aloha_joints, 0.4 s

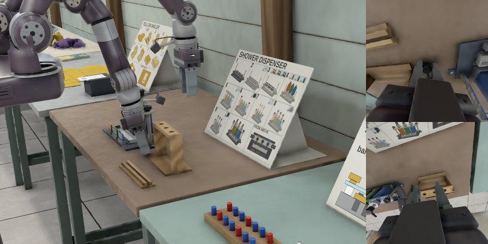R joints 5 27 29 85 0 38 -1, 478 -226 211, -1 0 -100, -7 -100 0, 40. L joints -47 47 47 69 -38 8 -117, 367 -114 23, 19 -8 -98, 37 93 0, 25. Torso joints 806. Base. Camera -170 -1814 615, 35 89 -28, 92 -38 -7
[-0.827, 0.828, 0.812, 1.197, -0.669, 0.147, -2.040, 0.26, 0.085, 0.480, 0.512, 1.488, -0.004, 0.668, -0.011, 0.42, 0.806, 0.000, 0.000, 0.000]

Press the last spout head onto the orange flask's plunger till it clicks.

[-0.829, 0.876, 0.600, 1.402, -0.376, 0.160, -2.145, 0.15, 0.085, 0.479, 0.512, 1.489, -0.004, 0.667, -0.010, 0.42, 0.805, 0.000, 0.000, 0.000]
